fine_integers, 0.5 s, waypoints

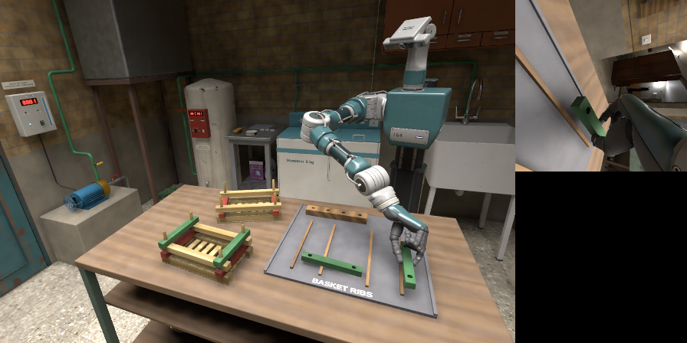R 625 155 926, 56 17 -81, -28 96 0, 8, tips 15 30 124, 16 62 125, 7 44 66, -10 41 59, -20 38 54. Base. Camera 1298 237 1427, -71 -60 -38, -62 78 -6
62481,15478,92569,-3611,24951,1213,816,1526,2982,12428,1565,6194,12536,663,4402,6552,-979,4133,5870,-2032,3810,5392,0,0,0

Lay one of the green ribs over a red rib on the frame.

58651,-3073,96769,-5455,24748,1805,0,1586,3992,12197,1722,5231,12249,654,4398,6513,-964,4071,5872,-1980,3879,5438,-4,-2,-2
